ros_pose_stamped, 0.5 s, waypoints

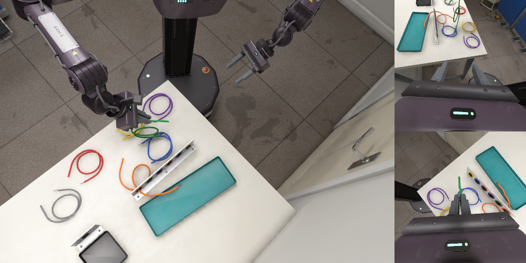R 520 -212 211, 3 58 -81, 100 -6 0, 4. L 369 124 188, 25 -75 -61, -95 -32 0, 60. Camera 894 -195 1136, -31 14 -94, 17 98 9
right_pose: {position: {x: 0.5197, y: -0.2125, z: 0.2115}, orientation: {x: -0.693, y: -0.653, z: -0.221, w: 0.211}}
right_gripper: {position: 0.0044}
left_pose: {position: {x: 0.3689, y: 0.1239, z: 0.1875}, orientation: {x: 0.728, y: -0.526, z: 0.357, w: 0.256}}
left_gripper: {position: 0.0597}

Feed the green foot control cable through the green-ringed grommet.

right_pose: {position: {x: 0.5996, y: -0.3127, z: 0.2139}, orientation: {x: -0.780, y: -0.543, z: -0.255, w: 0.178}}
right_gripper: {position: 0.0000}
left_pose: {position: {x: 0.3687, y: 0.1238, z: 0.1875}, orientation: {x: 0.728, y: -0.526, z: 0.358, w: 0.257}}
